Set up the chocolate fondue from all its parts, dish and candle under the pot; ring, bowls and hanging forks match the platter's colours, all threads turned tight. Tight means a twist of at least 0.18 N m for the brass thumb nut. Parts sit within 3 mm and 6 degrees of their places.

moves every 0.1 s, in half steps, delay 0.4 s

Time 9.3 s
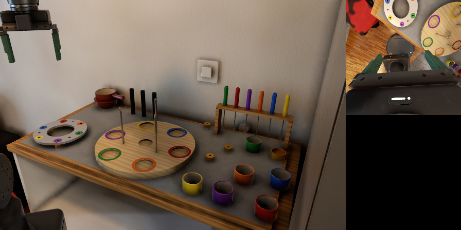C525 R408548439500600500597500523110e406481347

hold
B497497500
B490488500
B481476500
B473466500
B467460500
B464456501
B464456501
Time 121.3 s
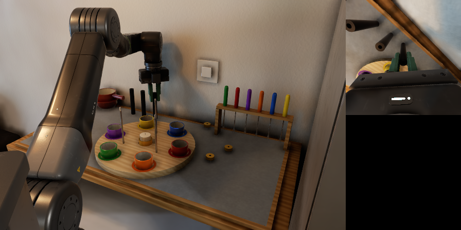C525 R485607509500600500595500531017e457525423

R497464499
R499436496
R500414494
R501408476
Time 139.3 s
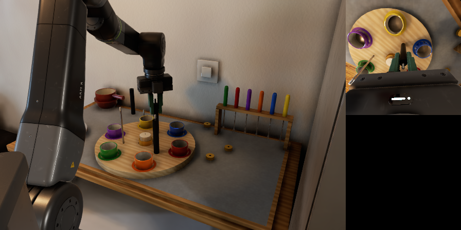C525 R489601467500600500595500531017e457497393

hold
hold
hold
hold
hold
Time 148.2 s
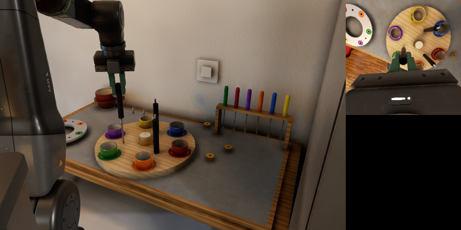C525 R462578450499598517600500505017e446483357

R499536498
R499520498
hold
hold
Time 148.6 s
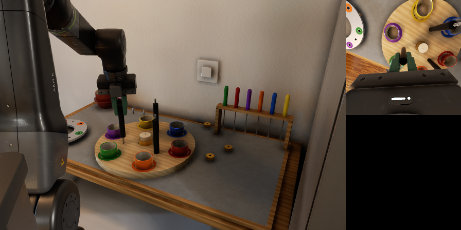C525 R462597450499599517600500505017e446485368

R499504498500500500510
hold
hold
hold
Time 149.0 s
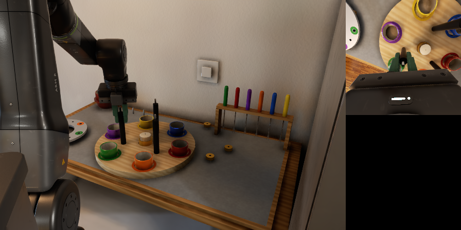C525 R462601450499598517600500505017e446486369

hold
hold
R501480497500500500537
R500460500
R494434502
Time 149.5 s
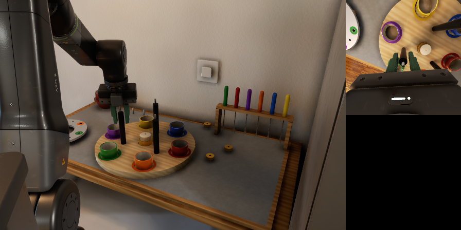C525 R462602450499598517600500505027e446486370

R484418508497498499500
R461438522496496500500
R438476535494494500500
R423512545491492499500
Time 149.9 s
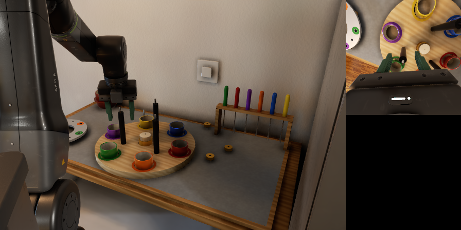C525 R462597450499598517600500505064e446485367

R418536549491490499500
R420552548491490499500
R421558546493492498500
R423562545494492500500
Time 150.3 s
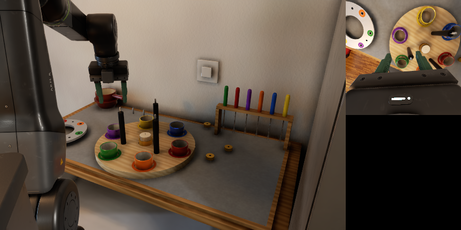C525 R452585456499599513600500509064e442486369

R427562544494490500500
R432566540493492498500
R438564535494494500500
R455550526496494501500
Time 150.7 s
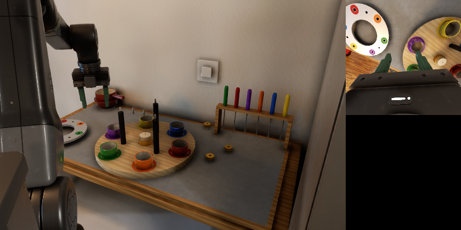C525 R434597468500600506599499516064e434493386

R474532515498496501500
R489514504
hold
hold
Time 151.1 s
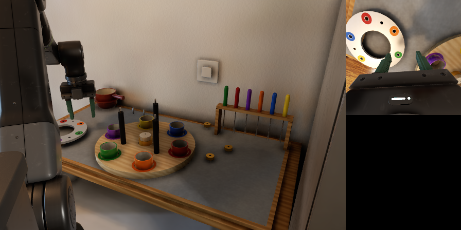C525 R420610476500600501598500521064e427501397

hold
hold
hold
R502498499
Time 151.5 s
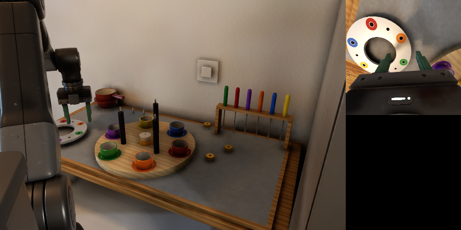C525 R417615478500600500597500523064e425504401

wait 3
R501506497
R501516497
R499528498
R499534498
R501530497
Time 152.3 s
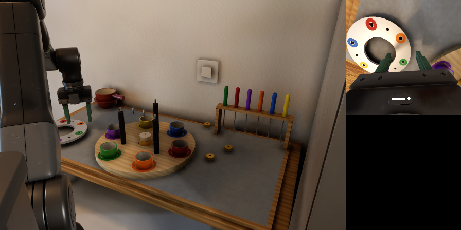C525 R417615478500600500597500522064e425505401

R501518497
R502508499
hold
hold
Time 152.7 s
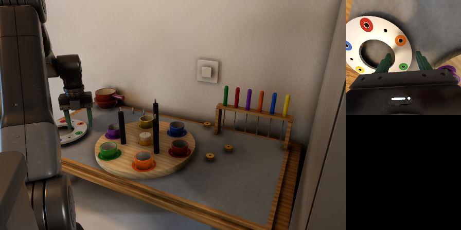C525 R417622478500600500597500522064e424507404

R499498498
hold
hold
R501498497499500498467
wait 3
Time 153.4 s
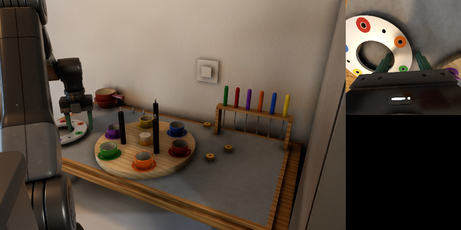C525 R417623478500600500597500522064e424508405

hold
hold
hold
hold
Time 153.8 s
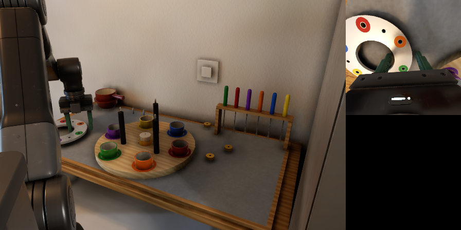C525 R417623478501600500597500522051e423508405

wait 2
R503484497501504502500
R510468492501510502500
R524446480501528502500
R541428467501546502500
R552420456499558503500
R555422455499564503500
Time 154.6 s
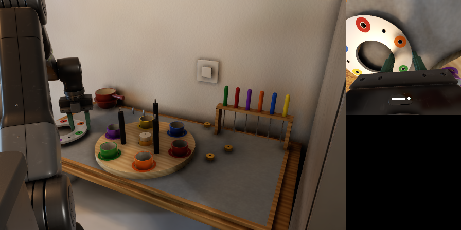C525 R417622478501600500598499520045e424506403

R557426454499568503500
R560426451498570501500
R563430447500574500500
R565436447501576502500
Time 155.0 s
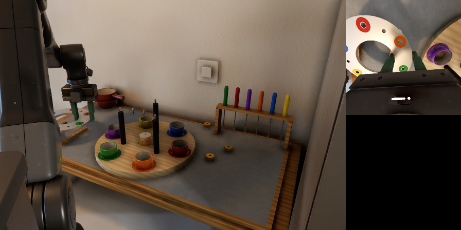C525 R425609471500600500599500489045e430499394

R565442447501578502500
R567450446501578502500
R569460445501578502500
R569468445500580500500
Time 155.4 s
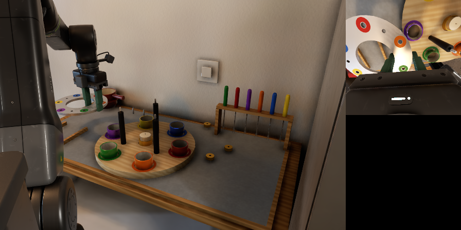C525 R439593461501600499578499438045e437490380

R569476445502580499500
R565482447502578499500
R556498452502568499500
R547514462502554499500
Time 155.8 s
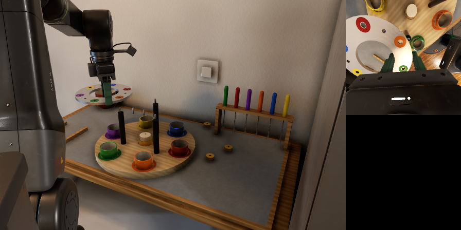C525 R454583449499600499528499404045e444485366

R528524478502532499500
R512528491502512499500
R501518497
R500504500502500499500
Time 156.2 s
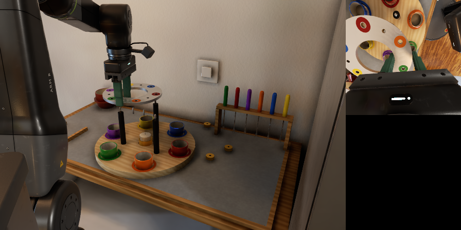C525 R468580437499600499469499405045e447483357

hold
R500496500503500497500
hold
hold
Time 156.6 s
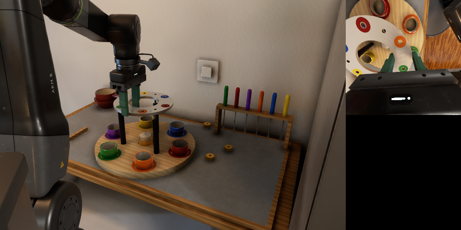C525 R472586434498600499455498411045e448483357

hold
hold
hold
R497496499
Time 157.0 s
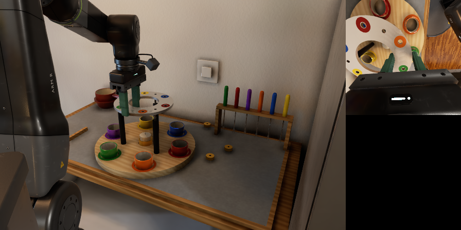C525 R473586435499600499455499411045e448483357

hold
R499498498504500499500
hold
R499496498
R498500501
R498508501502502499500
R497514499
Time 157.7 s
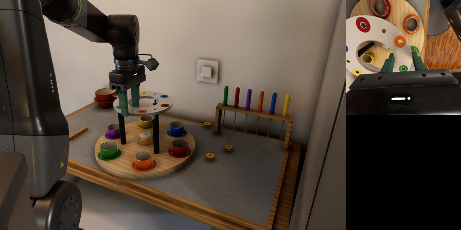C525 R472586435500600500455500411045e448483357

R499514498
R500512500
R500512500
R499512498
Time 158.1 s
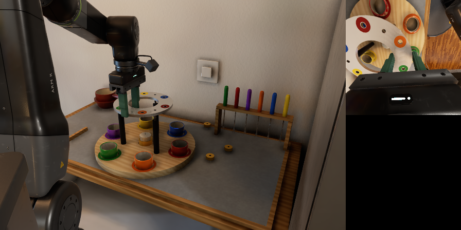C525 R472588435499600500454500411045e448483358

R499510498
R499506498
R499502498
hold
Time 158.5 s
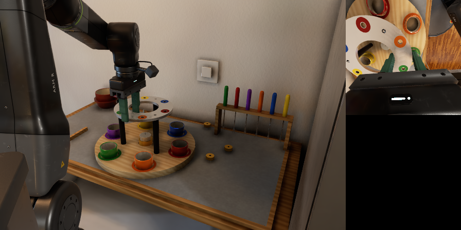C525 R472591435499600500454500411045e448483360

hold
R500502500498500501510
hold
hold
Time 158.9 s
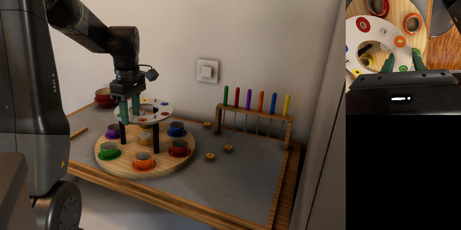C525 R472593435500600500454500411045e448484361

R499502498
hold
hold
hold
